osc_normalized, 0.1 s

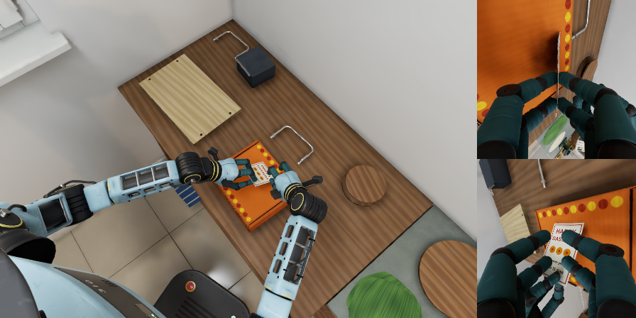R 572 -36 955, 41 57 -71, -42 -57 -70, 12, tips 19 -14 131, 19 14 131, -19 14 131, -19 -13 131. L 533 36 936, 53 -51 -68, 62 -31 72, 0, tips 19 8 129, 19 -5 130, -19 -5 129, -19 7 130. Base. Camera 231 -164 1854, 33 26 -91, 55 -83 -4

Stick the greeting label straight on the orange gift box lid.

[0.018, 0.054, -0.016, 0.000, 0.000, 0.000, 0.79, 0.000, 0.000, 0.000, 0.000, 0.000, 0.000, 0.000, 0.000, 0.000, 0.000, 0.000, 0.000, -0.015, 0.003, -0.031, -0.013, -0.016, 0.000, 1.00, 0.000, 0.000, 0.000, 0.000, 0.000, 0.000, 0.000, 0.000, 0.000, 0.000, 0.000, 0.000, 0.000, 0.000, 0.000]
